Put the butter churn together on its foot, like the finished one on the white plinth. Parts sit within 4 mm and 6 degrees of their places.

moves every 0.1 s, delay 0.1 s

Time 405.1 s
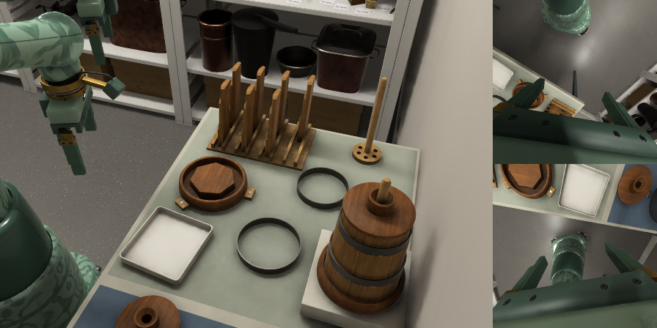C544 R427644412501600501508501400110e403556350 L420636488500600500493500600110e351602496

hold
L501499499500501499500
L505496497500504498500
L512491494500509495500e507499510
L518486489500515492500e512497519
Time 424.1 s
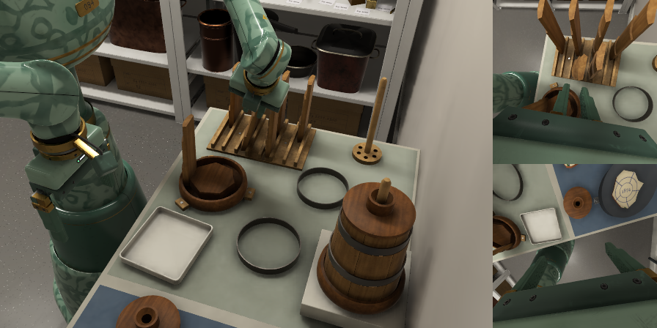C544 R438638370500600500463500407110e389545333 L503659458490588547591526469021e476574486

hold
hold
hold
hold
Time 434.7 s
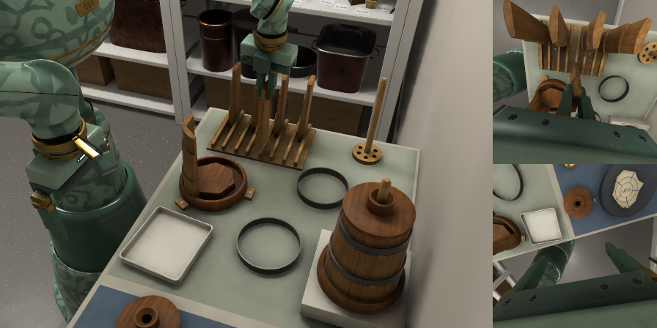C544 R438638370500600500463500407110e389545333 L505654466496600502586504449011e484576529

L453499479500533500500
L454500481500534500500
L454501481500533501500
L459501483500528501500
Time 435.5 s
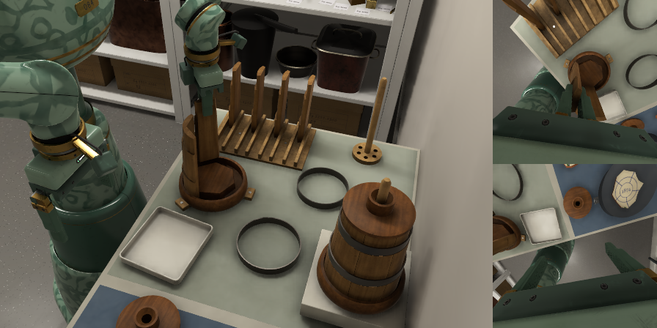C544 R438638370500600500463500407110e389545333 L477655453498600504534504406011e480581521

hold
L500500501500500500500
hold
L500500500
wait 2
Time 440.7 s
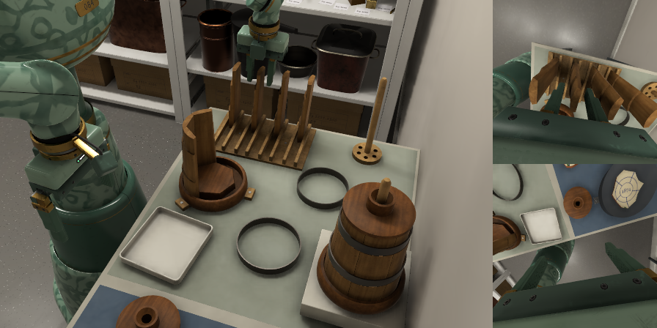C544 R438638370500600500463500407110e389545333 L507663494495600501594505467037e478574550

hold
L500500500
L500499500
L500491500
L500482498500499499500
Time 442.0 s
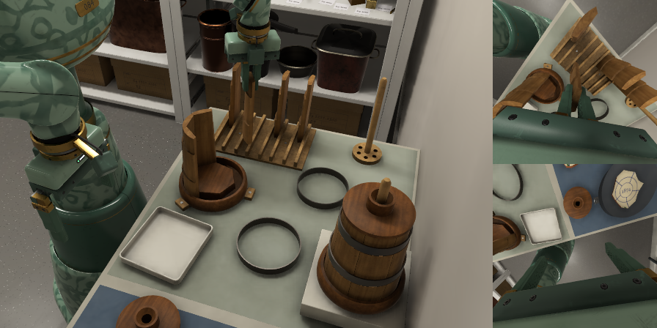C544 R438638370500600500463500407110e389545333 L499654469496600499595504531011e481578534

L483500455499464500500
L482500455500464500500e496508463
L481500456500465500500
L481500457500465500500
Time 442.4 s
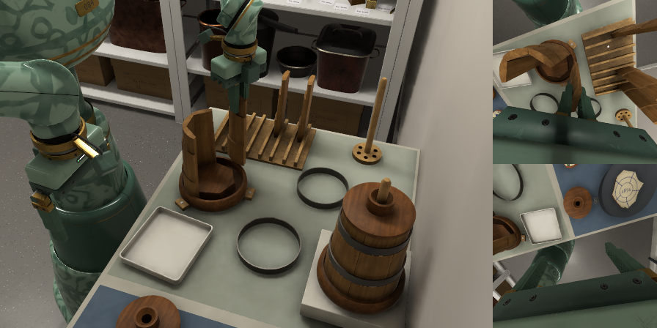C544 R438638370500600500463500407110e389545333 L492655450497600497566504575011e479582519

L478500458500465500500
L477499460500466500500
L478499468499472500500
L482499479499480499500
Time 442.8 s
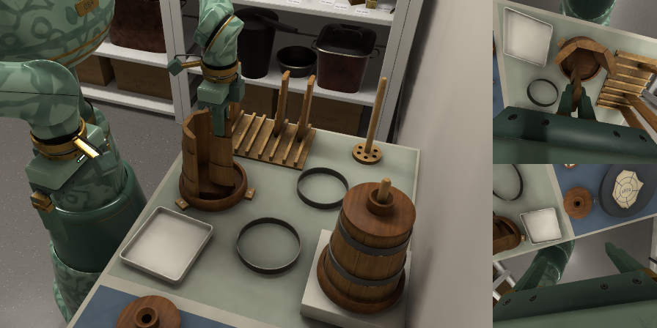C544 R438638370500600500463500407110e389545333 L483655433498600496523504597011e473585504

L489500490500490499500
L496500497500497500500
hold
hold
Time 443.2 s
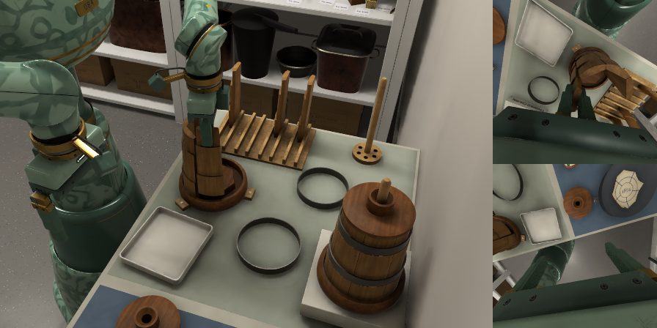C544 R438638370500600500463500407110e389545333 L480655429500600496510504599011e472586502

hold
L497504501499500500500
L495509502499499500500
L496513502
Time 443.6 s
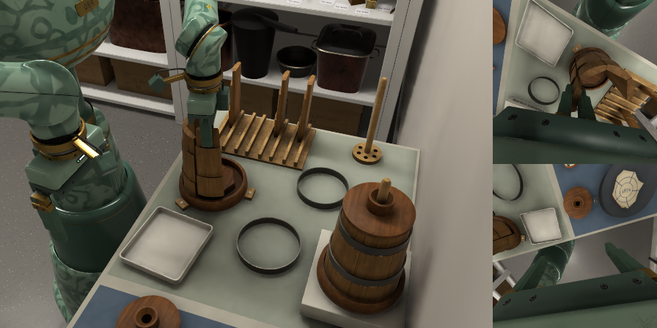C544 R438638370500600500463500407110e389545333 L479657429500600495510505599011e471587503

L498512501
L499512500
L499510500
L500506500
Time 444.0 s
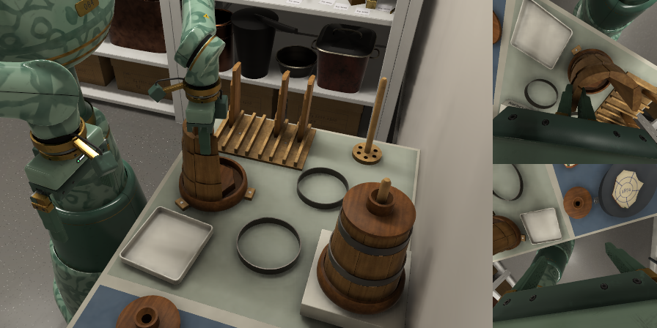C544 R438638370500600500463500407110e389545333 L478662429499600495509505599011e469588502

hold
hold
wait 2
L500501501500500500527
hold
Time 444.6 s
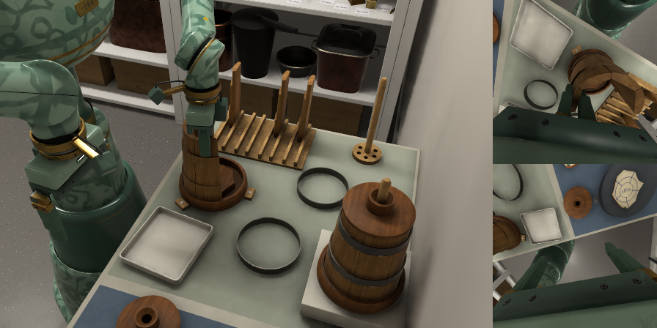C544 R438638370500600500463500407110e389545333 L478662429500600495510505599011e469588501

hold
hold
L500490501
L500472502
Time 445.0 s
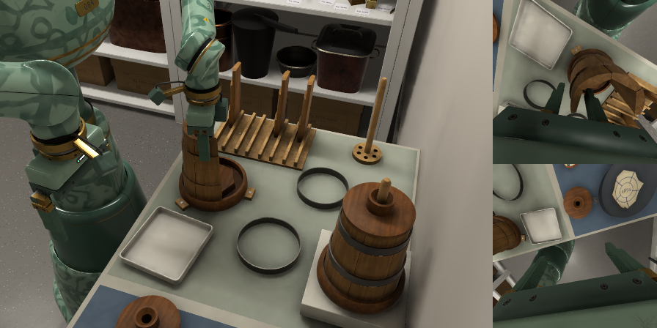C544 R438638370500600500463500407110e389545333 L478662429499600495509505599038e469588502

L501465503500504500500
L501472506500512500500
L503482516500521501500
L506490532500529501500
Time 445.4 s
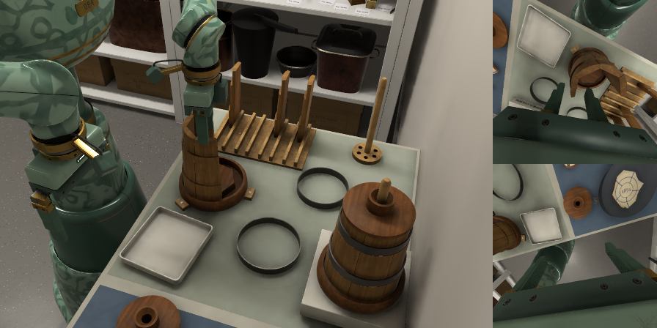C544 R438638370500600500463500407110e389545333 L479650431499600495521505598038e474585508

L508495545500533500500
L509498551501535500500
L510499551501535500500
L510500551501536500500
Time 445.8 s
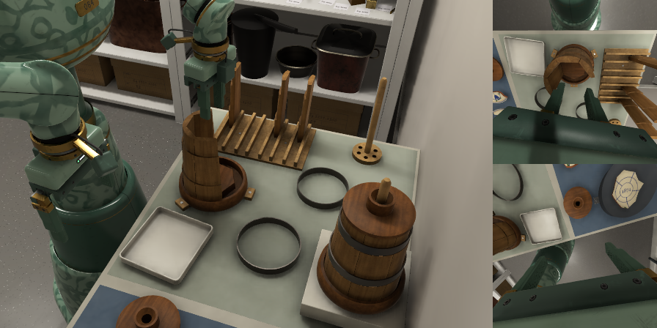C544 R438638370500600500463500407110e389545333 L482648450497600496564505577038e479582526

L510502551501536500500
L510503551501536500500
L510503551500536500500
L510504551500536501500
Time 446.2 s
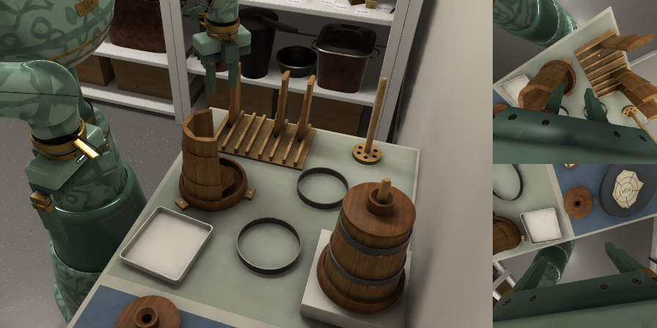C544 R438638370500600500463500407110e389545333 L487649471496600498594504535038e479576544

L510504550500535500500
L510504550501535500500
L509504544501532500500
L507503534500525500500
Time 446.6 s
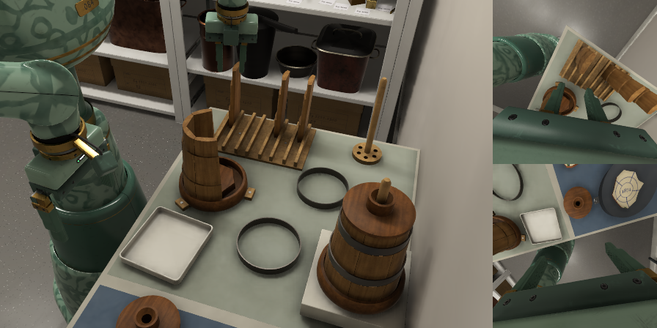C544 R438638370500600500463500407110e389545333 L491651492496600501599504486038e477569559

L505502522500516500500
hold
L500500502
hold
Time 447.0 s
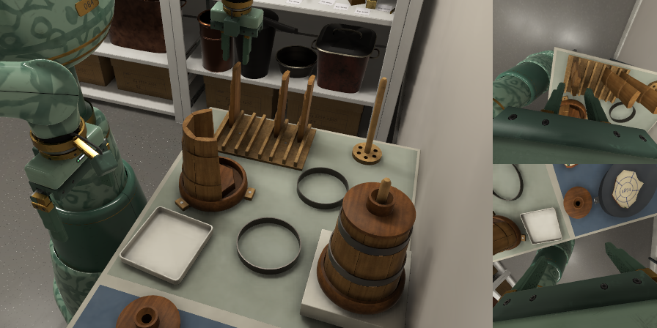C544 R438638370500600500463500407110e389545333 L492651499496600501594505467038e475567562

hold
hold
L500507499
L500515499500501500500
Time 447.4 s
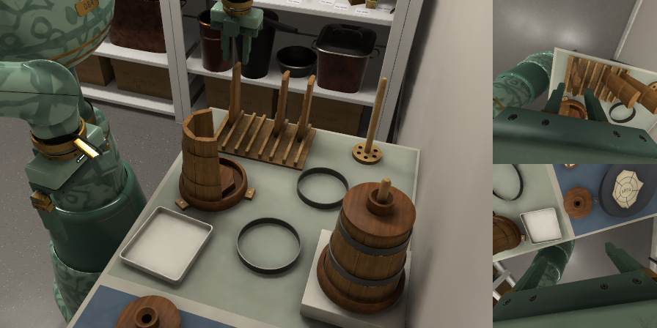C544 R438638370500600500463500407110e389545333 L492652499496600501594505467038e475568562

L499520500
L499521500
L499519500
L499515501
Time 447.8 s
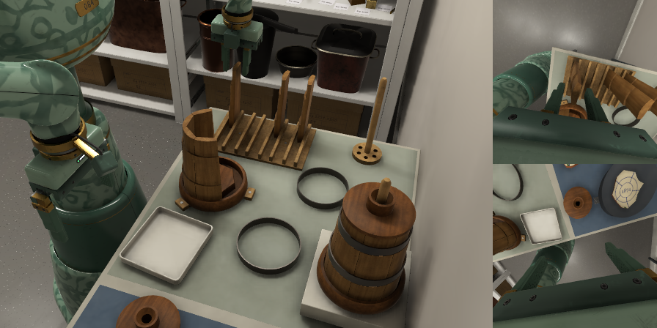C544 R438638370500600500463500407110e389545333 L492661499495600502594505466038e474572559

L499508501
hold
L500500500
hold
L500500500500500500462
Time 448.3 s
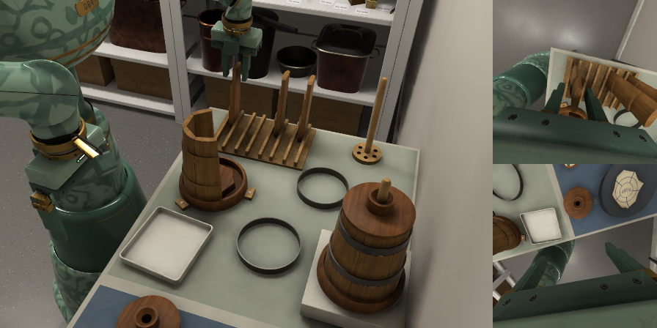C544 R438638370500600500463500407110e389545333 L492663499496600501594505466038e474573558

hold
hold
hold
L500498500
L500490500
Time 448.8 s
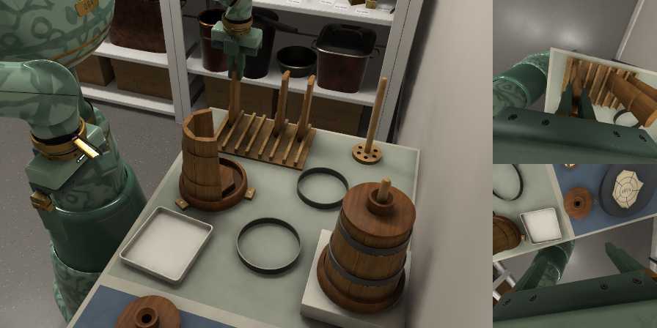C544 R438638370500600500463500407110e389545333 L492663499496600502594505466011e474573558

L500482498500501499500
L500479489500507500500
L499481479500515500500
L499488470500524500500
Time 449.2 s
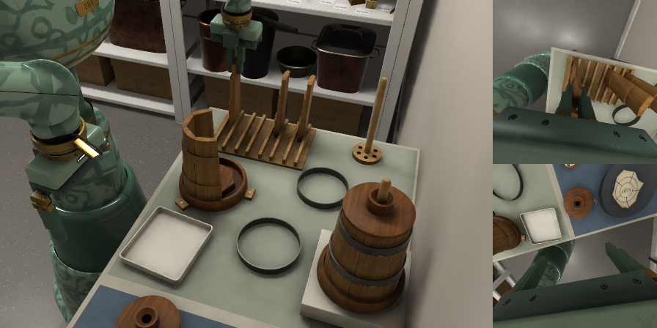C544 R438638370500600500463500407110e389545333 L492656496496600502592504460011e476571558

L500494466500531500500
L500498465500535500500
L499499468500536500500
L498500471500535500500
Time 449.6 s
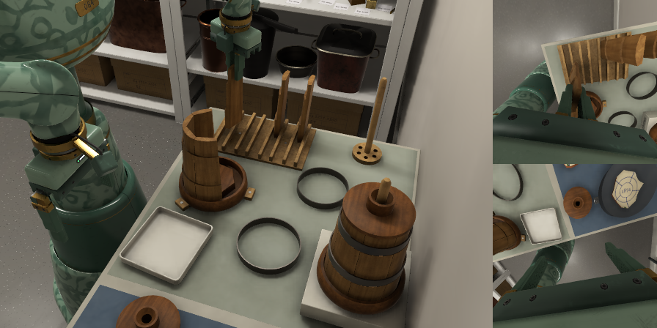C544 R438638370500600500463500407110e389545333 L492654483497600504565504424011e480574546

L498499471500535500500
L498499472500535500500
L498499473500535500500
L497500472499535500500
